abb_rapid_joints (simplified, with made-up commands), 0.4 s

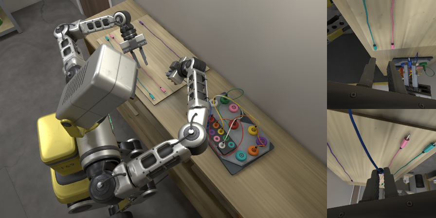R joints 101 -3 -95 66 134 -61 108, 417 198 98, -24 61 -76, -78 -58 -22, 11. L joints 124 99 -106 123 -50 80 -66, 314 277 119, 14 -68 -72, 98 0 19, 24. Torso joints 243. Base. Camera 157 -435 928, 17 48 -86, 94 -35 -1
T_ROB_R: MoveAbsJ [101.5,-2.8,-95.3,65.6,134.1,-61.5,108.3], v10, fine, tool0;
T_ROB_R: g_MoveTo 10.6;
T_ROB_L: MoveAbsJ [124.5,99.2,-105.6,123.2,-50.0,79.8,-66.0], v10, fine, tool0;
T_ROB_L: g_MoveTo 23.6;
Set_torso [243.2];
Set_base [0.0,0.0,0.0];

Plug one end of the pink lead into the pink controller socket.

T_ROB_R: MoveAbsJ [110.8,1.3,-97.9,67.8,127.9,-72.0,94.4], v300, fine, tool0;
T_ROB_R: g_MoveTo 0.0;
T_ROB_L: MoveAbsJ [122.3,94.1,-107.3,123.9,-48.6,70.9,-57.9], v100, fine, tool0;
Set_base [0.1,0.1,0.0];
